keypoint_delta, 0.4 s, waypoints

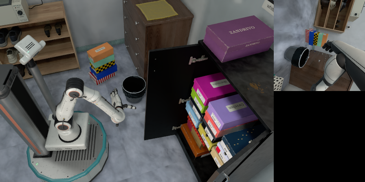R -93 1437 1087, 58 47 66, -75 0 66, 136, tips 22 -43 159, 30 174 159, 6 175 160, -17 176 154, -42 171 126. Base. Camera 1870, 0 77 64, 100 0 0

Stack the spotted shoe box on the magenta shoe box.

R563622563504502424572502482t500500499i500499500r500500500l500500500
